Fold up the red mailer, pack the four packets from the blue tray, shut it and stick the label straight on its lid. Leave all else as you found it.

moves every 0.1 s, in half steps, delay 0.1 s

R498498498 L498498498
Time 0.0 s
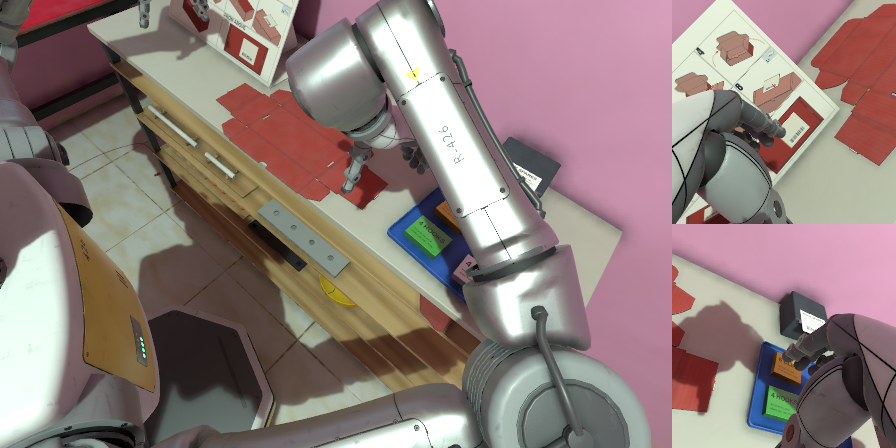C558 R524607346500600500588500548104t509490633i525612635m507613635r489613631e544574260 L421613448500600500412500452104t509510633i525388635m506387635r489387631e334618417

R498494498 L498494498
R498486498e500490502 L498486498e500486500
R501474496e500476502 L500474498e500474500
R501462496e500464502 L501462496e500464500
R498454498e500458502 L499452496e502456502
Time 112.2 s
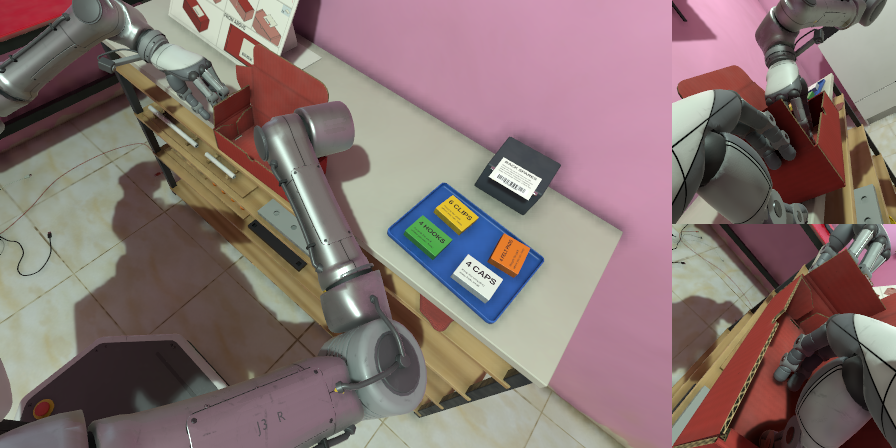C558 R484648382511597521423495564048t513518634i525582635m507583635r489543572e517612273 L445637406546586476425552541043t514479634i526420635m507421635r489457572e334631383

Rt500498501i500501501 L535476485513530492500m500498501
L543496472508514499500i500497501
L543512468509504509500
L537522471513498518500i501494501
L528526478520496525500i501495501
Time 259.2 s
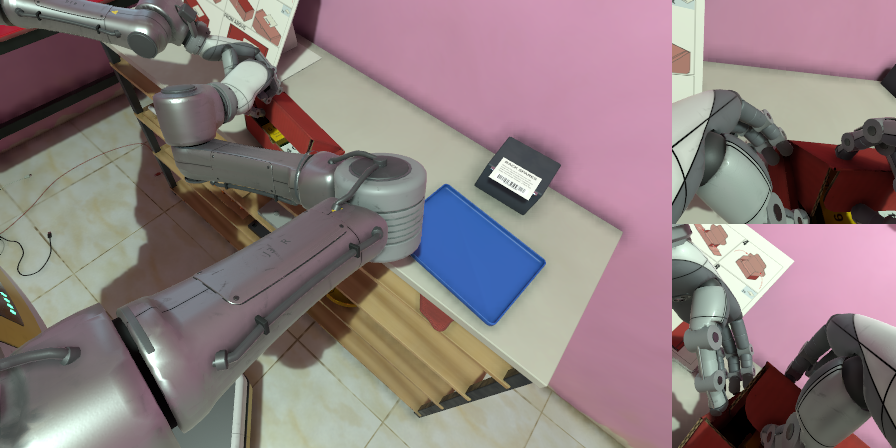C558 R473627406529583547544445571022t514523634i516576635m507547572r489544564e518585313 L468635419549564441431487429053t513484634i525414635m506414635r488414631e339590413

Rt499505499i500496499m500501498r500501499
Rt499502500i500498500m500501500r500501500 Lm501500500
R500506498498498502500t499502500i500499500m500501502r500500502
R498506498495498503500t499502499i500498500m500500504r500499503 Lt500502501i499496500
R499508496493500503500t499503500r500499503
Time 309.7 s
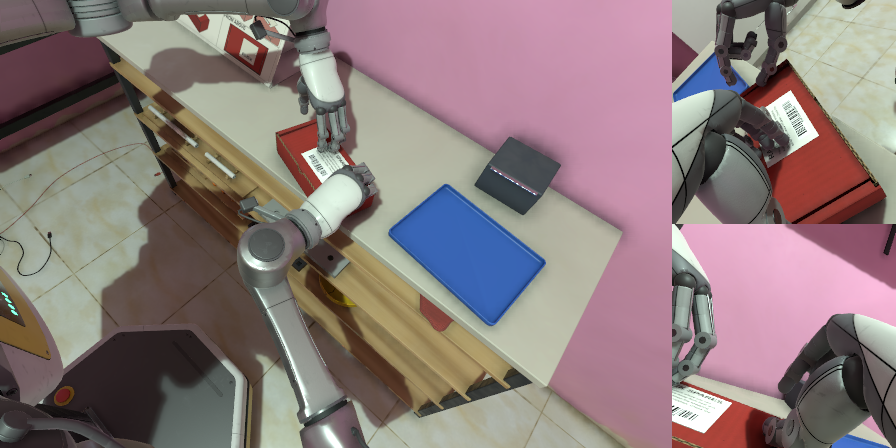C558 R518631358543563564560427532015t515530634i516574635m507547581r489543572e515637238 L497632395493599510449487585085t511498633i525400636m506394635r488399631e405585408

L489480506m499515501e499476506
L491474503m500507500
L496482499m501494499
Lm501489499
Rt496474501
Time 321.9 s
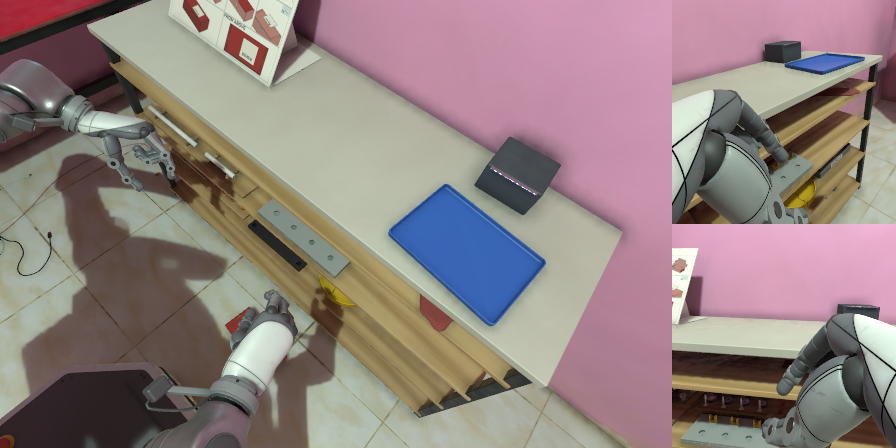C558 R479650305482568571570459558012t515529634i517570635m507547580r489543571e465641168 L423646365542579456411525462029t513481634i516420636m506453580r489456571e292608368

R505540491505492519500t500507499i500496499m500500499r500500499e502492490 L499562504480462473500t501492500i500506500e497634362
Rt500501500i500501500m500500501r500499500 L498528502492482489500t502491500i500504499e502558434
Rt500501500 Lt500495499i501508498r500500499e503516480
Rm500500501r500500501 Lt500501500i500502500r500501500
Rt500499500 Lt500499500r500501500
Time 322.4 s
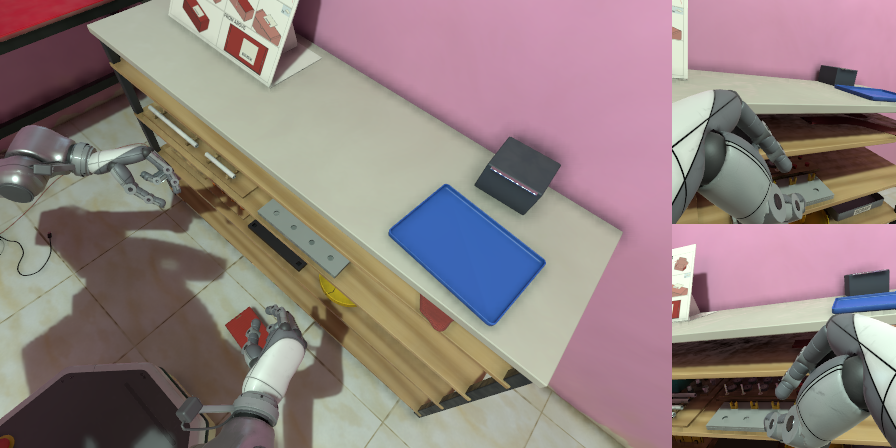C558 R480658303469562572572467560007t516533634i517567635m507547580r489543571e465640165 L424658366567562460431533436011t515470634i517432635m506453580r489456571e289635343

Lt500498500i499500500r500500501
L498500498t500500501i499499500r500499500
R500504498 L498504498t500498500
R500510498e500512500 L500510498e500512502
R498516500e502522500 L500516498i500499500e502522502
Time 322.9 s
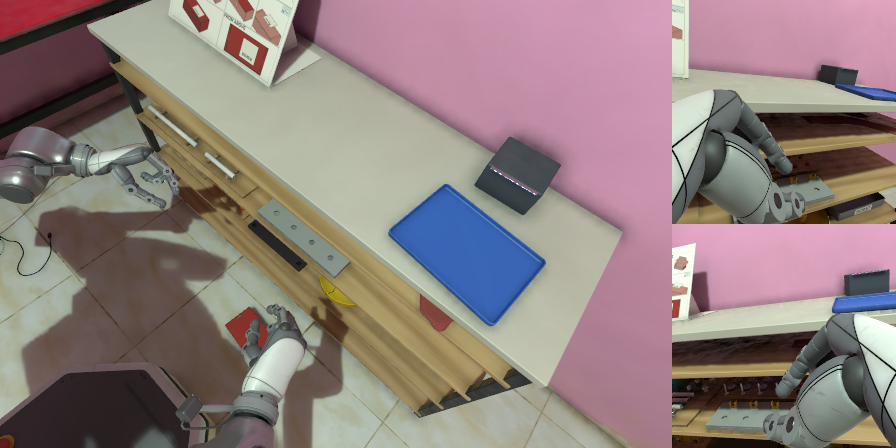C558 R480659303469562572572467560009t516532634i517568635m507547581r489544572e464640165 L424659366567562460431533436011t515469634i516432635m506453580r489456571e289635342

R498522500e504526501 L500522500e500528502
R500528498e502530500 L498528500e500530502
R500536498e502538500 L498534498e500536500
R498540500e500542502 L500540498e500542500
R498546500e498544502 L500546500e502542500
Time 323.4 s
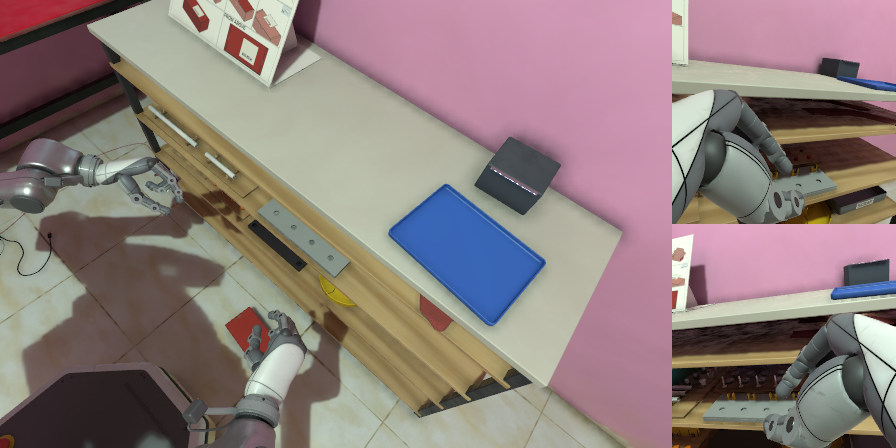C558 R480667303469562572572467560009t516532634i517568635m507547581r489544572e465647165 L424667366567562460431533436010t515468634i517432635m506452580r489456571e289643343

R500552498e494546501 L498552500e502542500
R500548498e496544501 L498546498e500542500
R498540498e500542500 L500540498e500542500
R498538500e502540500 L500538500e502542500
R500538500e502540500 L500538500e500540500
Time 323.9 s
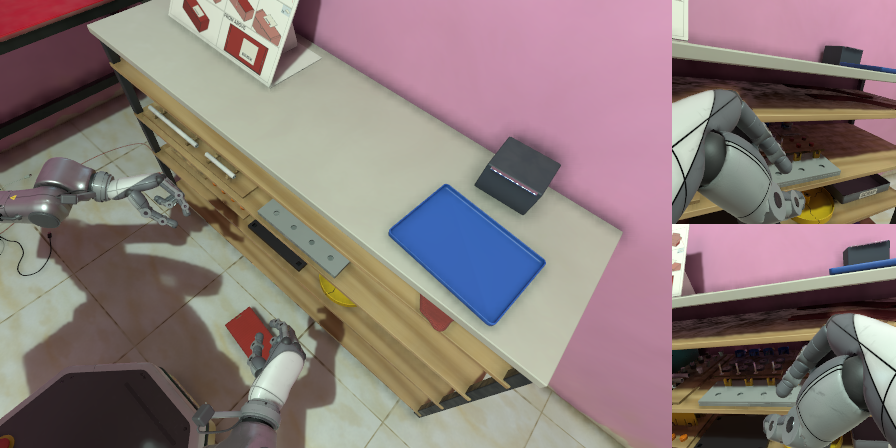C558 R480680303469562572572467560009t516532634i517568635m507547581r489544572e463659165 L424680366567562460431533436010t515468634i517432635m506452580r489456571e290655342

R500540498e502540500 L498538500e500540500
R498540498e500542500 L498540498e500540500
R498538498e502542500 L498538498e500540500
R500538500e502542500 L500538500e502542500
R500540500e502542500 L500538500e502542500
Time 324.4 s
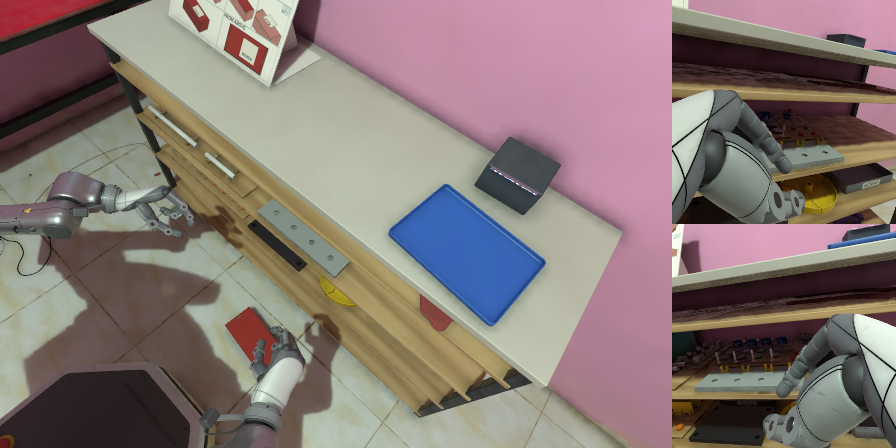C558 R480691303469562572572467560009t516532634i517568635m507547581r489544572e463670165 L424691366567562460431533436010t515468634i517432635m506452580r489456571e289666342

R500542500e500542500 L500540498e500542500
R500540498e502540500 L498540498e500540502
R498538498e502540500 L498540500e500540502
R498536500e502540500 L500538500e500542500
R500538500e502540500 L500536500e502542500
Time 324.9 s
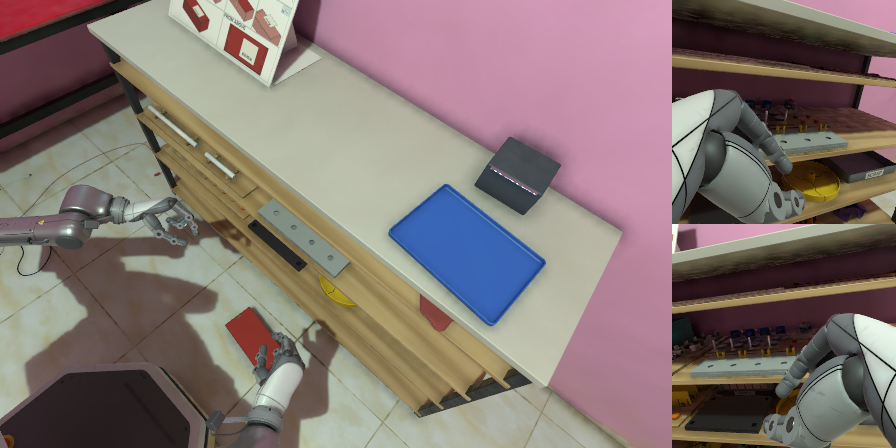C558 R480703303469562572572467560009t516532634i517568635m507547581r489544572e464682165 L424703366567562460431533436010t515468634i517432635m506452580r489456571e289677342

R500538500e502540500 L500536498e500540500
R500538498e500540500 L500538498e500540502
R498540498e498542500 L500542500e500540500
R498542500e500542500 L498542500e500540500
R500540500e502542500 L498538498e500540500
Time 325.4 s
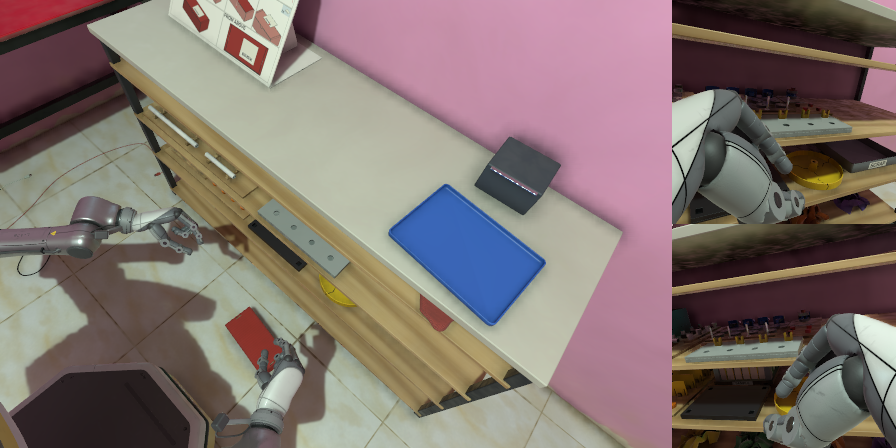C558 R480714303469562572572467560009t516532634i517568635m507547581r489544572e464693165 L424714366567562460431533436010t515468634i517432635m506452580r489456571e290688343

R500536500e502540500 L500536498e500542500
R500540498e500540500 L500540500e502542500
R498540498e500540500 L500540500e500540500
R498538500e502540500 L498538500e500540502
R500538500e502542500 L498538500e500540502
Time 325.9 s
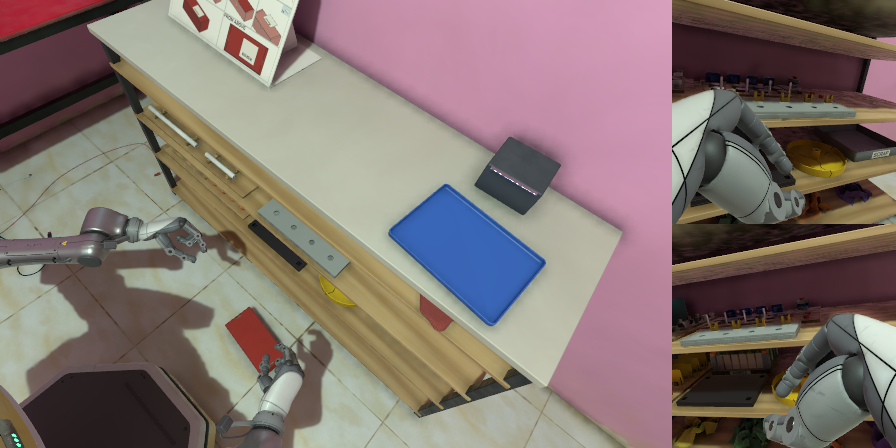C558 R480725303469562572572467560009t516532634i517568635m507547581r489544572e464704165 L424725366567562460431533436010t515468634i517432635m506452580r489456571e290699342

R500540500e500542500 L500540498e500542500
R500542498e500542500 L500540498e502542500
R500540498e500542500 L500540500e500542500
R500538500e502542500 L500538500e500542500
R498540500e502542500 L500540500e500542500
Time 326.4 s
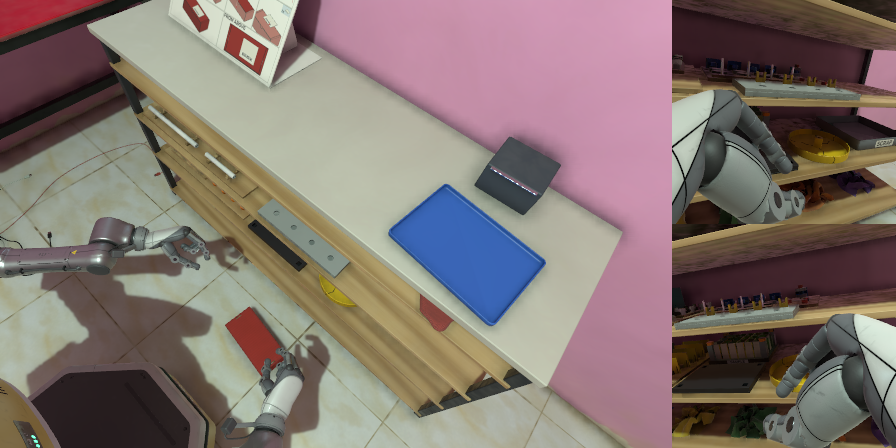C558 R480736303469562572572467560009t516532634i517568635m507547581r489544572e464715165 L424736366567562460431533436010t515468634i517432635m506452580r489456571e290710343

R498542500e500542500 L500540500e500542500
R500540500e500542500 L498540498e500540500
R500540500e500540500 L498540498e500540500
R500538498e500540500 L500538500e500540500
R500538498e500540500 L500538500e502540500
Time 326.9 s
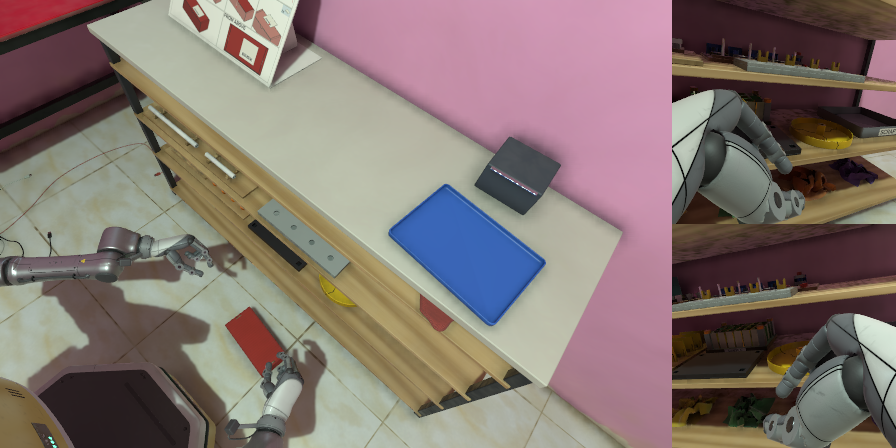C558 R480747303469562572572467560009t516532634i517568635m507547581r489544572e464726166 L424747366567562460431533436010t515468634i517432635m506452580r489456571e289722342

R500536500e502540500 L500538500e500540500
R498534500e504538501 L500534500e500540502
R498528500e506536499 L500528500e500540502
R500522500e506530499 L498520498e498532502
R500516500e504520501 L498514498e500520500
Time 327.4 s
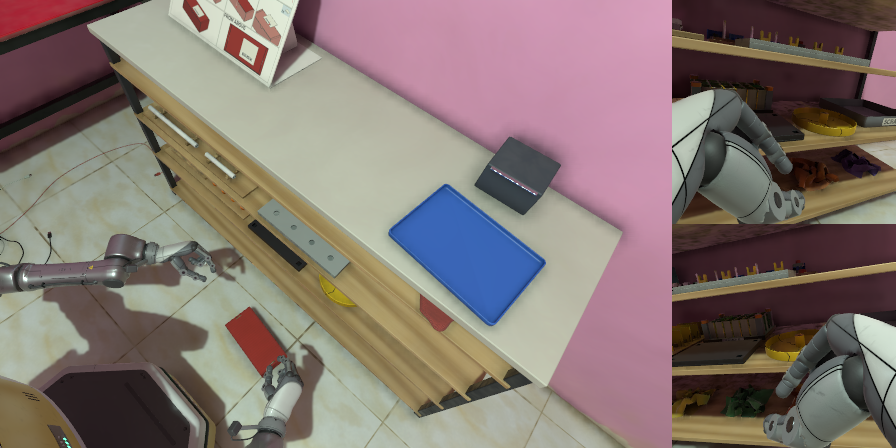C558 R480757303469562572572467560009t516532634i517568635m507547581r489544572e464737165 L424757366567562460431533436010t515468634i517432635m506452580r489456571e290732343

R500508500e500510500 L500510500e500510500
Re500504500 Le502504500
hold
hold
R498502498
R498508498e498508500 L500506500e500508500
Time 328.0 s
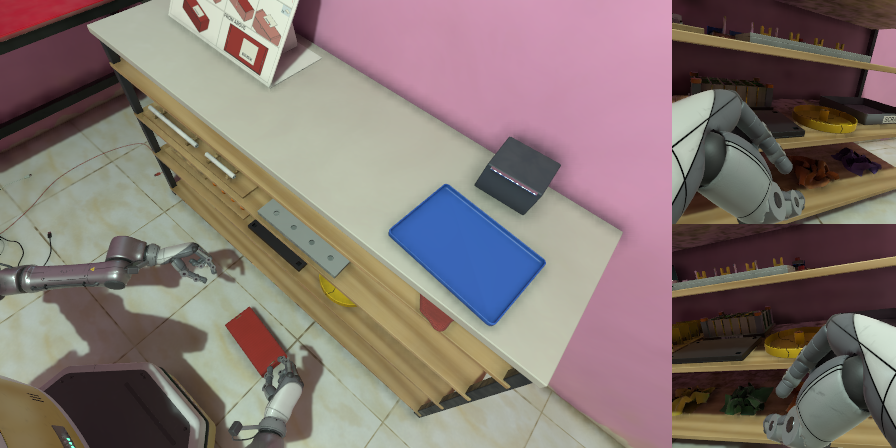C558 R480758303469562572572467560009t516532634i517568635m507547581r489544572e465740165 L424758366567562460431533436010t515468634i517432635m506452580r489456571e289735343

R500518500e500520500 L500518498e500518500
R500528500e502530500 L500530498e500530500
R500538500e500538500 L498538500e500538500
R500548500e496544501 L498546500e500542500
R500550500e494546501 L500550500e500542500
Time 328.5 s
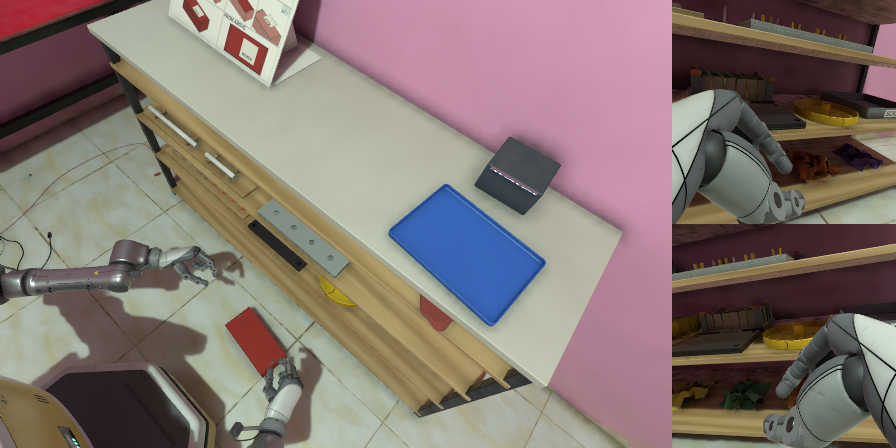C558 R480765303469562572572467560009t516532634i517568635m507547581r489544572e464746165 L424765366567562460431533436010t515468634i517432635m506452580r489456571e290741343

R500544498e498542500 L500544500e502542500
R500540498e500540500 L500540500e500542500
R500540500e500542500 L500540500e500540500
R500538500e502540500 L500538500e500540500
R498538500e502540500 L500538500e500540500
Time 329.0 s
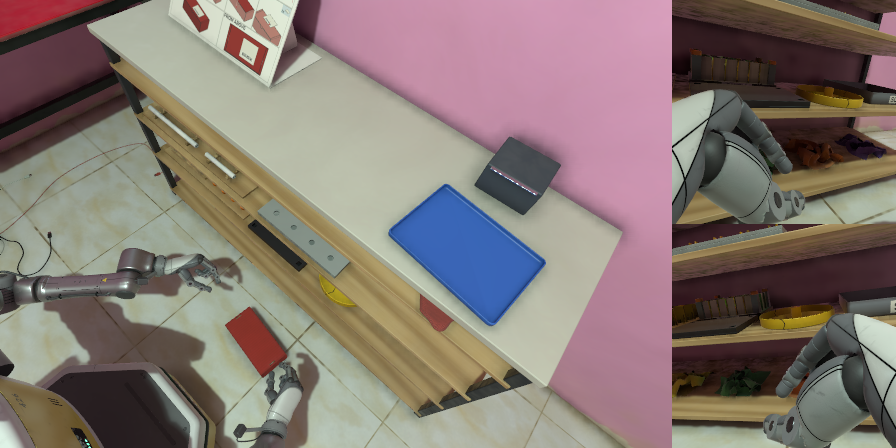C558 R480777303469562572572467560009t516532634i517568635m507547581r489544572e464757165 L424777366567562460431533436010t515468634i517432635m506452580r489456571e290753343

R498540500e500542500 L500540498e500542500
R500542500e498544500 L500540500e500542500
R500538500e502540500 L500538500e500542500
R500538500e502540500 L500538500e500540500
R500538498e500540500 L498538500e500540500
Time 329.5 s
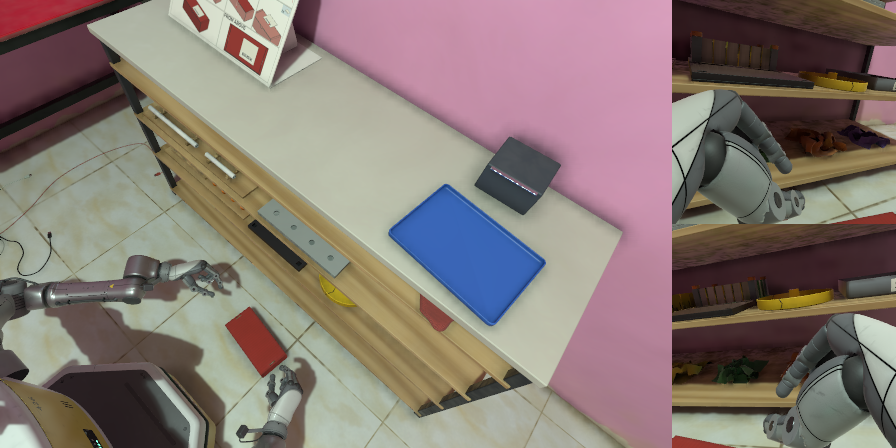C558 R480788303469562572572467560009t516532634i517568635m507547581r489544572e464769166 L424788366567562460431533436010t515468634i517432635m506452580r489456571e290764343

R500540498e500542500 L498540500e500540500
R500540500e502542500 L500540498e500542500
R500540500e502542500 L500538500e500542500
R500540500e500542500 L500538500e500542500
R500536500e502540500 L500536500e500540500
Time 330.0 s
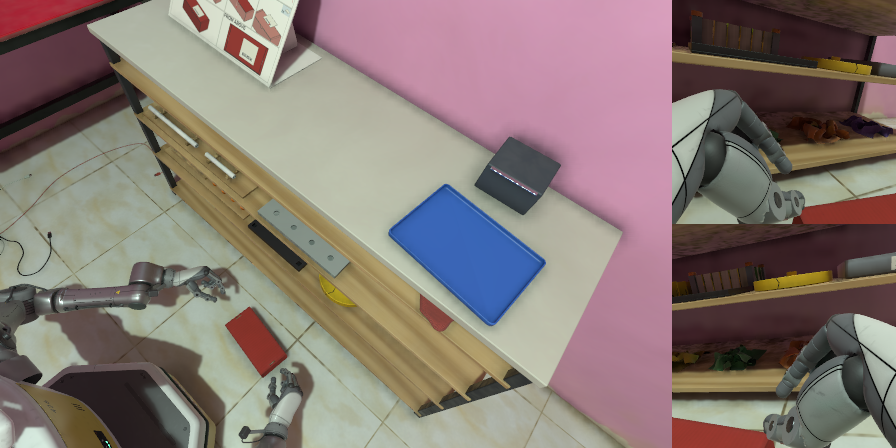C558 R480799303469562572572467560009t516532634i517568635m507547581r489544572e464780165 L424799366567562460431533436010t515468634i517432635m506452580r489456571e290775343

R500528500e506536499 L500528500e500540502
R500516500e506524499 L500516500e500528502
Re504510501 Le500510500
hold
hold
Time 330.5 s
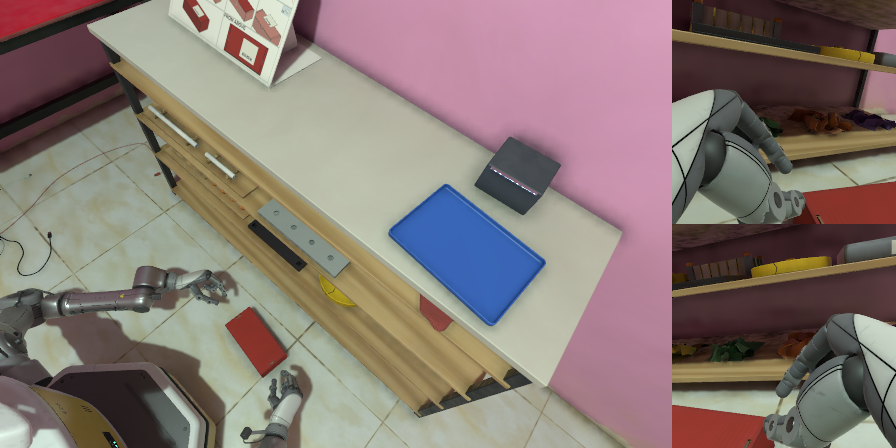C558 R480806303469562572572467560009t516532634i517568635m507547581r489544572e465787165 L424806366567562460431533436010t515468634i517432635m506452580r489456571e289783343

hold
hold
R486536502 L504536486
R473570506500502500500 L508570475
R471578508 L510578475502502500500
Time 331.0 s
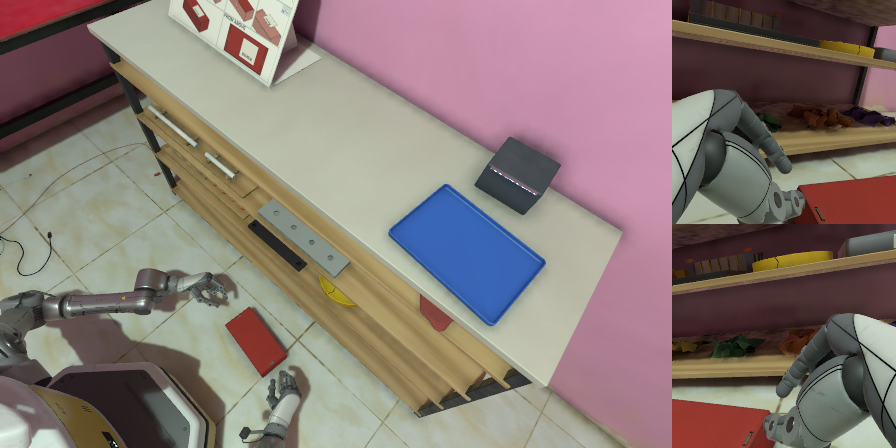C558 R478811303469562572572467560009t516532634i517568635m507547581r489544572e462789166 L425811364567562460431533436010t515468634i517432635m506452580r489456571e290784342

R476568509500502500500 L510568477
R482560509 L509558481
R486550510 L508550485
R490540511 L508540489
R493532509 L507532491
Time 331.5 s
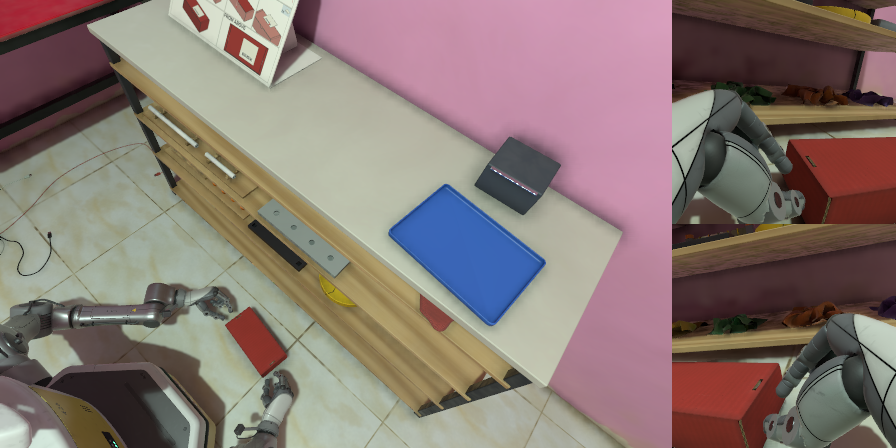C558 R473828306470562572573467559009t516532634i517568635m507547581r489544572e447798171 L427828359567563460430533437010t515468634i517432635m506452580r489456571e294789337

R497518506 L505518497
hold
hold
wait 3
R502498502 L500498502
hold
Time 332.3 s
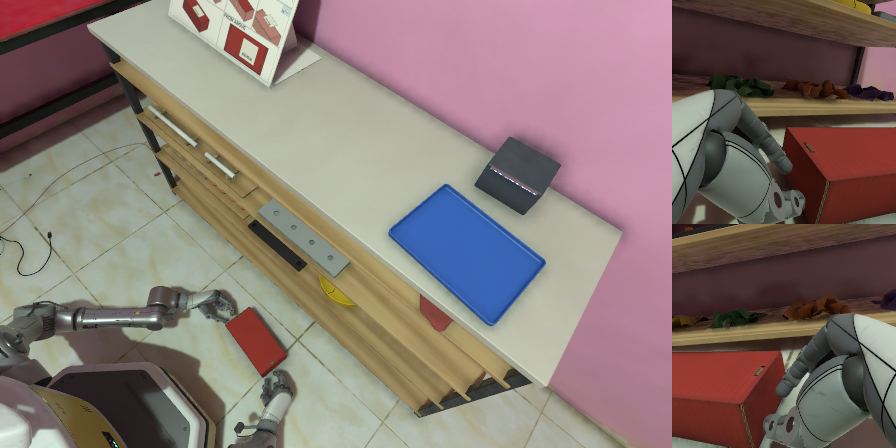C558 R472831307470563572573467559009t516532634i517568635m507547581r489544572e445799173 L428831359567563460430533436010t515468634i517432635m506452580r489456571e296791336

hold
hold
hold
Re509498497
hold
R499502504502502498500 L506502499501498496500
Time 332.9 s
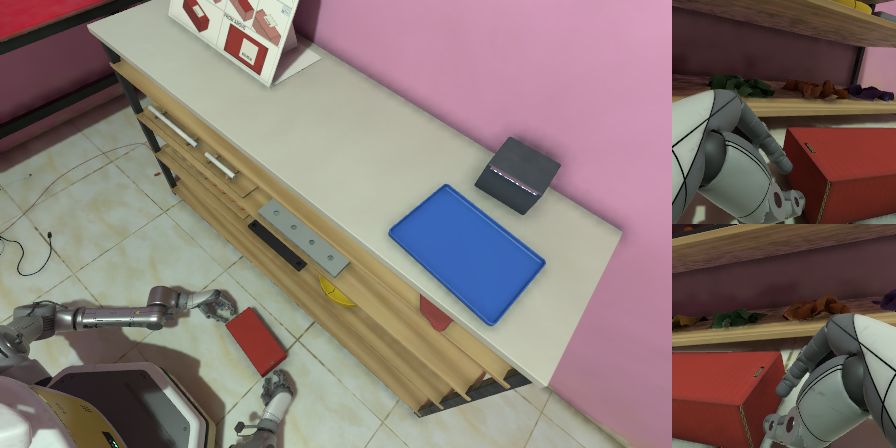C558 R473831307470563572573467559009t516532634i517568635m507547581r489544572e446799173 L428831359567563460430533436010t515468634i517432635m506452580r489456571e296791336

R500508512507504497500 L513506496503496492500
R500508516507504497500 L515508492505494495500
R496506514505502497500 L513504492503496496500
R494502511 L509502493
R495500507e503502507 L507500493
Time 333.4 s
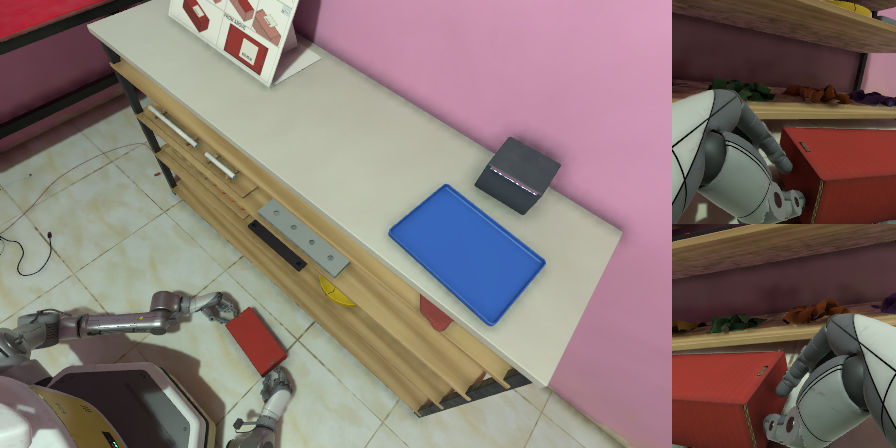C558 R472833311473560575574463556009t516532634i517568635m507547581r489544572e440802177 L431833358570561463434537435010t515468634i517432635m506452580r489456571e298795331

R495498507 L507498493
R493498507 L507498491500500498500
R491498509t500500501 L507498491
L507498491
hold
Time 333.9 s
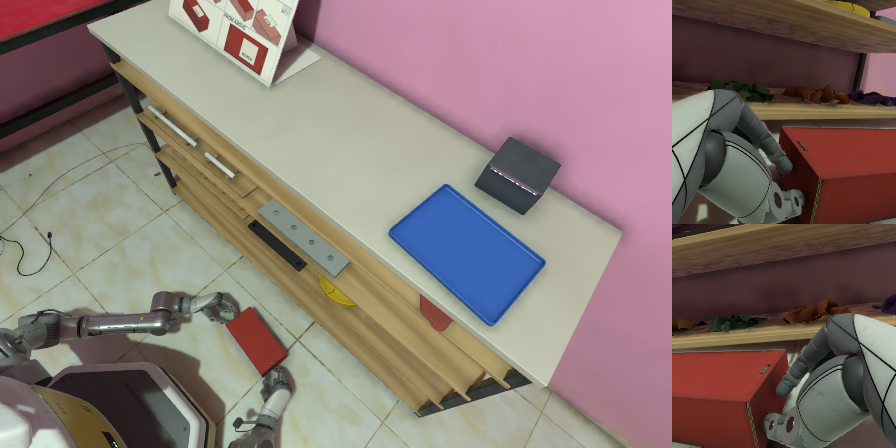C558 R472833311473561575573463557008t516533634i517568635m507547581r489544572e441802178 L431833358570561464433538436009t516467634i517432635m506452580r489456571e299795331

Lt500500501
hold
R493494509499500504500 L507496491496498501500
R495492509497500508500 L507494491491498505500
R494490511494500511500t500498500 L507490493489498508500
R494486511490500515500 L507486493488498512500
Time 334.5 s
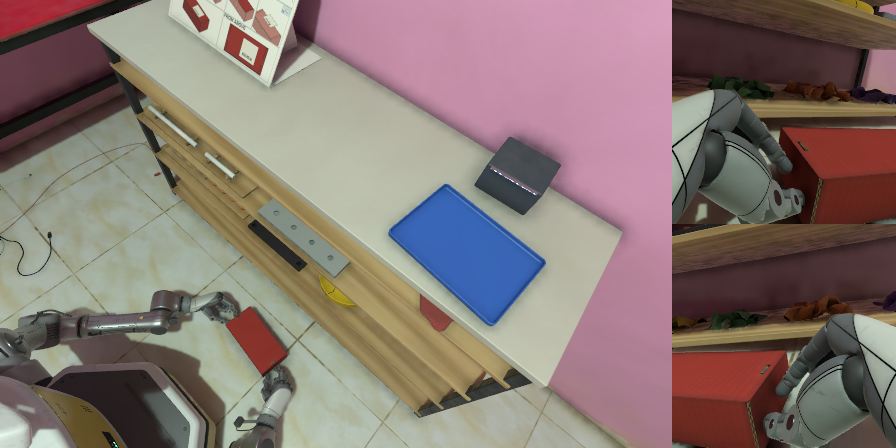C558 R472832311471562573574466558008t516533634i517568635m507547581r489544572e445801177 L431832358568562462432534434009t516467635i517432635m506452580r489456571e299795331

R495484509487498516500 L507484491486498514500t500501500
R495484507487498518500t500498501e584468505 L508486489483496516500
R495484507485498520500 L508484489481496517500
R495482507484498522500 L506484487481496517500
R493482507482498524500 L504482486479496519500
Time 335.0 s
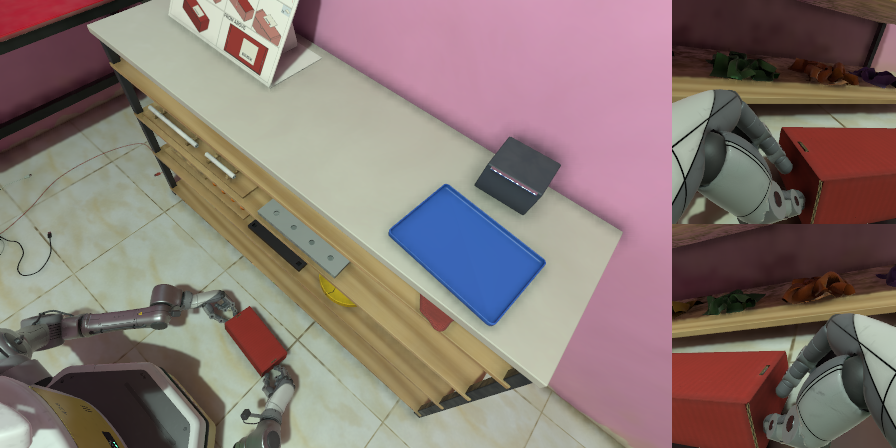C558 R473829311460566563577486563009t516532634i517568635m507547581r489544572e466793176 L431829357559567455430514430009t516468634i517432635m506452580r489456571e301796330

R493484505480498523500 L504482486477496521500
R493484505478498525500 L506484487477496521500
R493484505478498525500 L506484487476496523500
R493482507478498525500 L504484484476496525500
R493484507476498525500 L506484485476496525500
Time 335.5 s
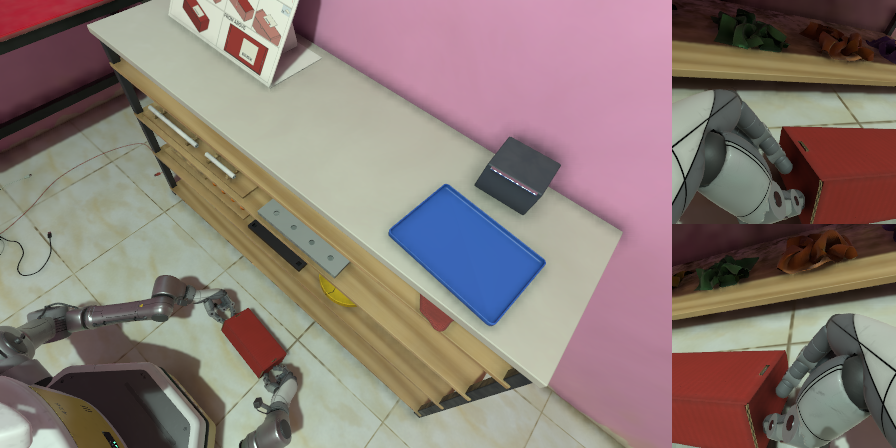C558 R473825310445567550575515564009t516532634i517568635m507547581r489544572e488779181 L429825355547568443432485428009t516467634i517432635m506452580r489456571e305795336

R493486505476498527500 L506486487474496524500
R493488505476498527500e560440546 L506488487474496524500
R493490507474498526500 L506490487474496524500
R495490507474498526500 L504492484474496524500
R493492507474498524500t500499500 L504494484474496524500
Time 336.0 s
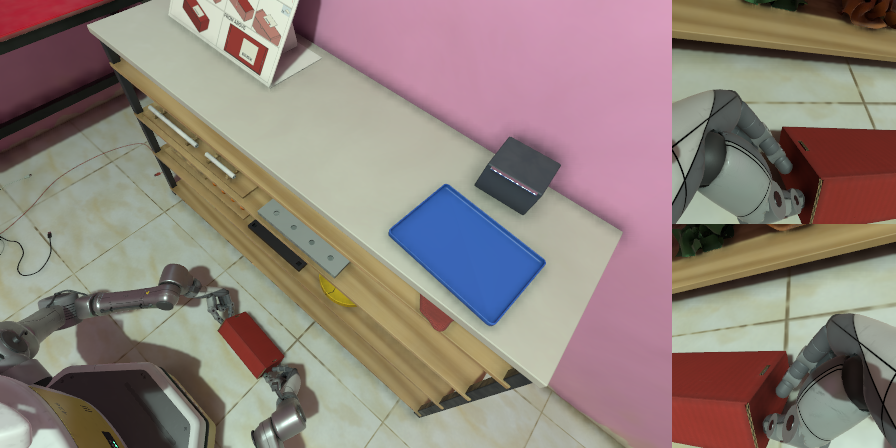C558 R473822310428561533566546559009t516532634i517568635m507547581r489544572e505762191 L428822354533562429441455433008t516467634i517432635m506452580r489456571e311791345

R493492507474498524500 L506494487474496524500
R493494507474498524500 L506494487474496524500t500502500
R493496505474498522500 L506496487476498523500
R493498507476498523500 L504500486476498523500t500503501
R493500507477498521500 L504502486476496523500
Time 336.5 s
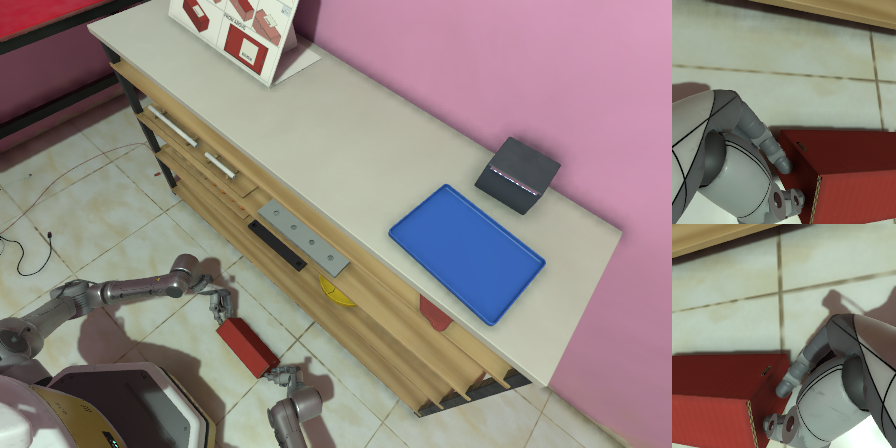C558 R473821309416551520553569549009t516533634i517568635m507547581r489544572e514750202 L428821352524552418454432444008t516467634i517432635m506452580r489456571e318788353

R493500507477498521500 L504502488479496521500
R491502505477498519500 L506502489479496519500
R491502505479498517500 L506502487479496519500
R491500507481498515500 L504502486481498517500
R491498507481498515500 L504500488483498516500
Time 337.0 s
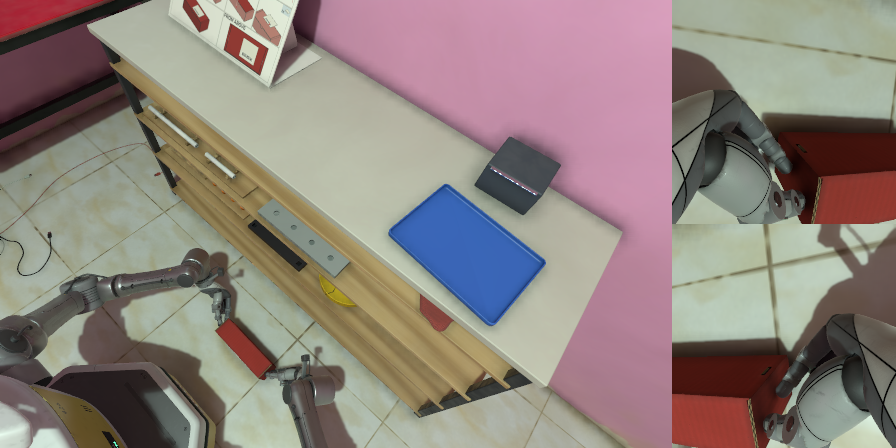C558 R473822309407536508536587533008t516533634i517568635m507547581r489544572e516747212 L427821351517536408471413460010t515468634i517432635m506452580r489456571e325786357

R489498506482498513500 L504500488486498514500
R491498507486500512500t500498501 L506498489488498512500
R491500507488500510500 L506500489490498513500
R489498504491500507500 L506498489493498509500
Lt500501500
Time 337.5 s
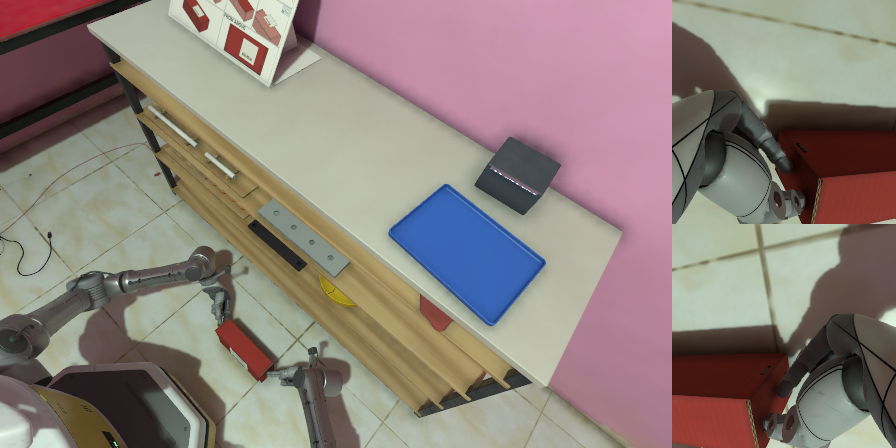C558 R473822309403525503525594522008t516533634i517568635m507547581r489544572e516749219 L426822350514527405482406471010t515468634i517432635m506452580r489456571e330784359

hold
hold
hold
hold
R489480504498500502500t500497501 L505482491498498502500
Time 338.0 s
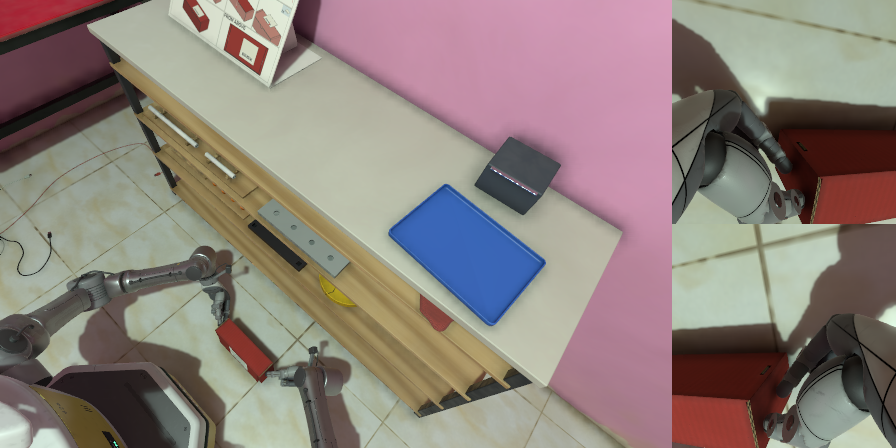C558 R473822309403525502525595521008t516533634i517568635m507547581r489544572e516749219 L426822350514526404483406472009t516467634i517432635m506452580r489456571e330784359

R487462504495500503500e509478507 L504464488497498504500t500502501
R488446502493502503500 L504448486495500505500
R488438500493502505500 L504438486493500505500
R486428502493500505500 L502428486493500507500
R484422500491500507500 L502422486493500507500
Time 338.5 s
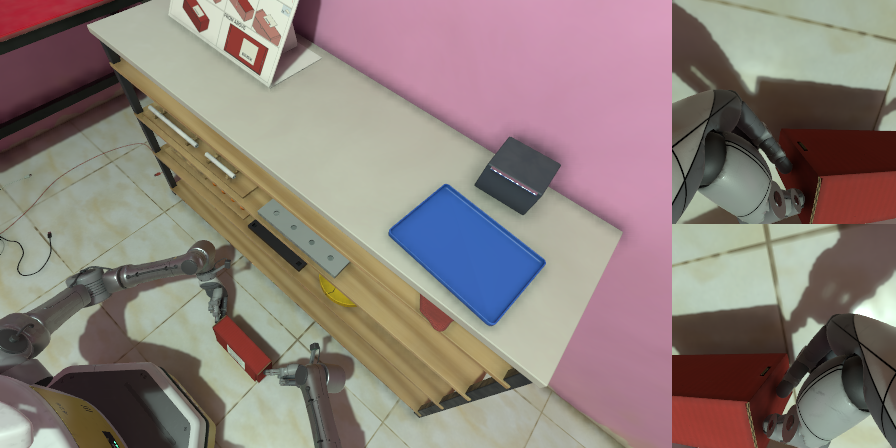C558 R473812308402522502522596518009t515532635i517568635m507547581r489544572e518743219 L426812349514523404485404476008t516467634i517432635m506452580r489456571e330782362

R484414500491500507500 L502414484493500507500t499503501e500458536
R484410500493500505500 L500410484495500505500e497446546
R482404497495500503500 L498406484497500504500e498452538
R483402495 L501402482t499503501
R486400500 L502400484
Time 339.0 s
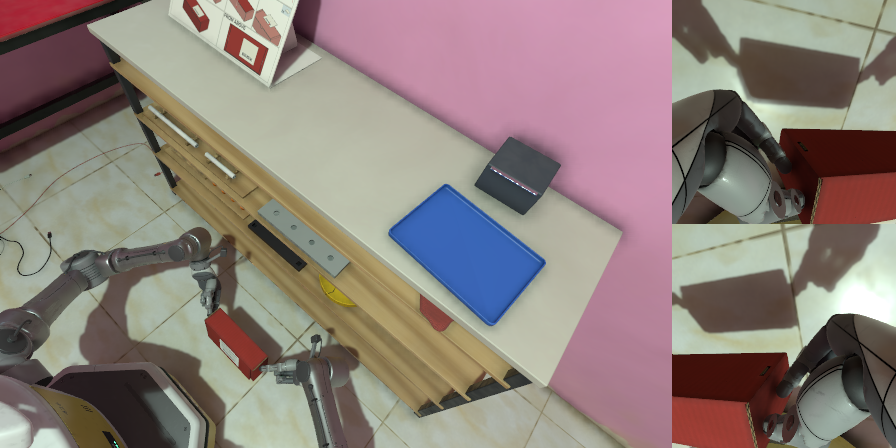C558 R471787306402517500517598513009t515532635i517568635m507547581r489544572e521732216 L424787348513519403490402480009t516467634i517432635m506452580r489456571e329771371

R487402504 L504402488t499503501e506438541
R489404504 L505404491e508432542
R489406504t500499500 L505406491
R489410504 L506410489
R488416502 L506416489
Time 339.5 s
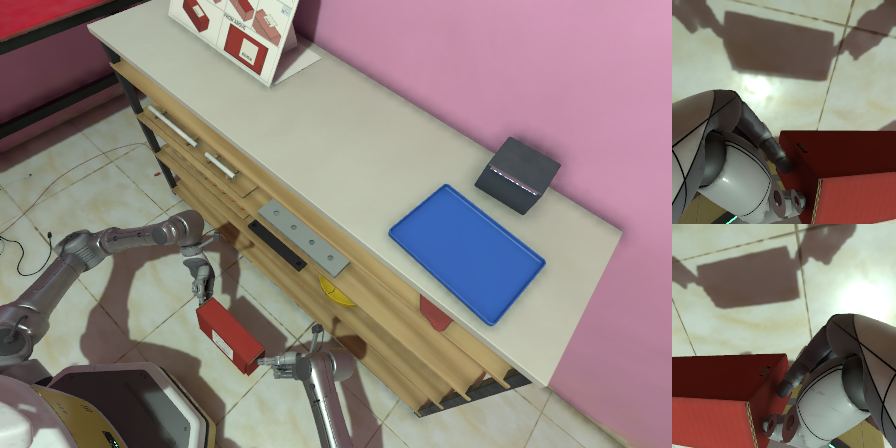C558 R471763306401517500517598513008t516533634i517568635m507547581r489544572e523719214 L424762347513518403490402480010t515468635i517432635m506452580r489456571e330756380

R488424502 L505424491
R489432504 L505432491t500502500
R489442504t499496500 L505442491
R490452502t499496501 L503454490t500501500
R490472502 L503472490
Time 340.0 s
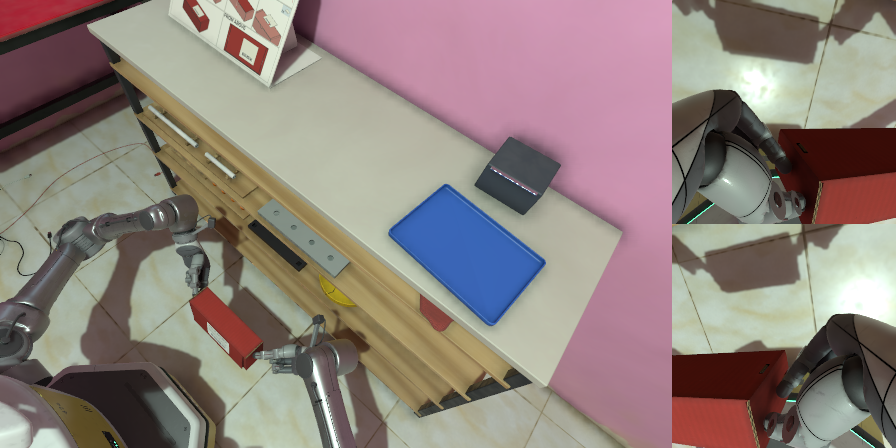C558 R471745306401517500517598512008t516534633i517568635m507547581r489544572e523710213 L424745347513518402490402480011t515469635i517432635m506452580r489456571e333746385

R490488502
Lt500499500
hold
Re499492504
R490494502 L505494491
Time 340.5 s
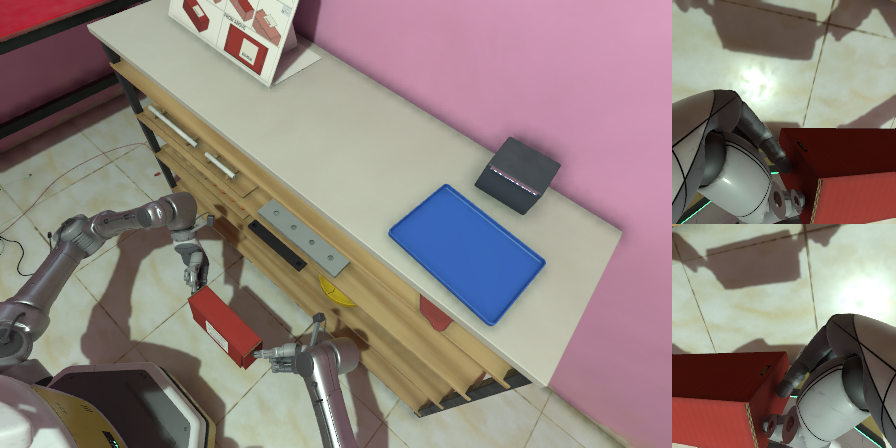C558 R471743306401517500517598512009t516532634i517568635m507547581r489544572e523709213 L424743347512518402490402481009t516467634i517432635m506452580r489456571e333744386

R490488502 L505488491
R490484502e501484508 L505482491e510492500
R489474504e501474508 L505476491e509482497
R489468504e501470506 L503470490t500503501e506472499
R490464502e501466506 L503464490e506466501
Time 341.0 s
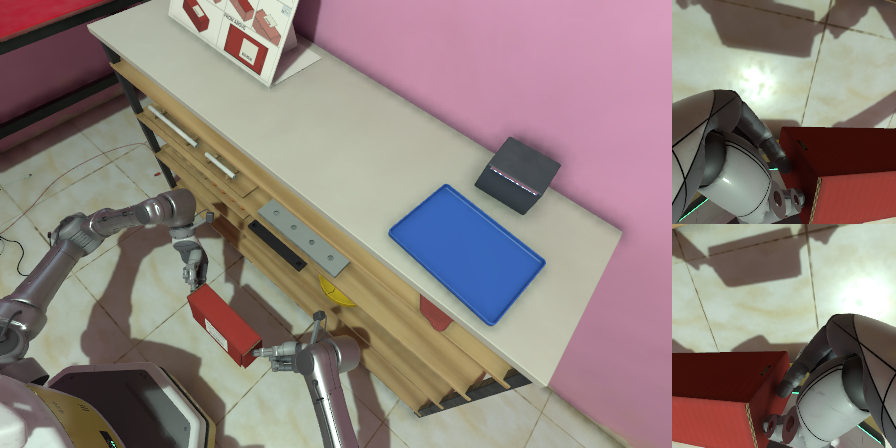C558 R471738306401517500516598513009t515532634i517568635m507547581r489544572e523704213 L424739347512518402490402481008t516466634i517432635m506452580r489456571e334742385

R490458502e501462506 L505458491e508462501
R490452502e501456506 L505450491t499503501e508456501
R490448502e501454506 L505446491t499504501e508452501
R490446502e501452506 L505446491e508452501
R488450502t500499501e501454506 L503450490e506454501
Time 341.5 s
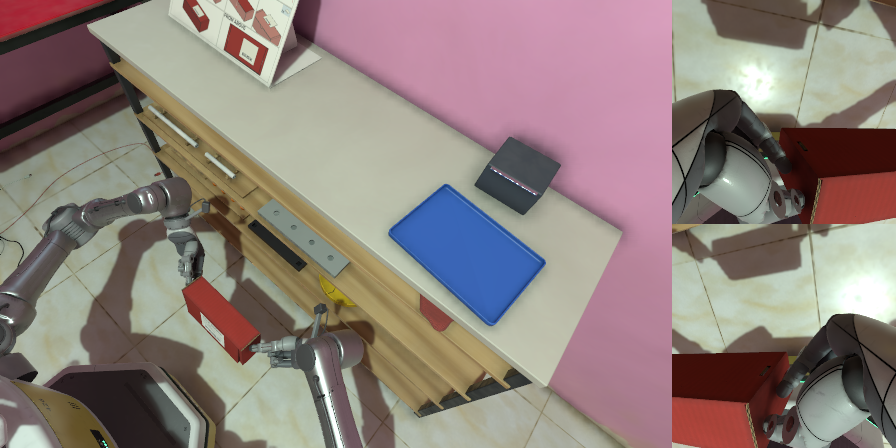C558 R471726306401517500517598513009t515532634i517568635m507547581r489544572e523693213 L424726347513518402490402481009t516467634i517432635m506452580r489456571e334730386

R488454502e501456506 L503452490e506456501
R490456502e501458506 L505456491e506458501
R490458502e501460508 L505460491e506460499
R490456502e501458508 L505456491e506458499
R490454502e501456508 L503452490t500501500e506456501
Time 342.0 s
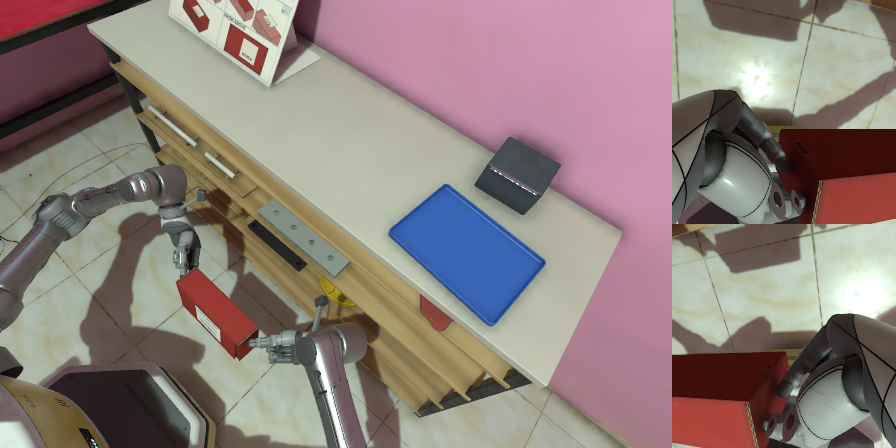C558 R471716306401517500517598513008t516533635i517568635m507547581r489544572e523681213 L424716347513518402490402481010t515469635i517432635m506452580r489456571e334718386

R490456502e501458508 L503456490e506458501
R490460502e501460506 L503460490e506460499
R490456502e501458506 L505458491t500501500e506458499
R490452502e501456506 L505454491e508456501
R490454502t500497500e501458508 L503454490e508458501
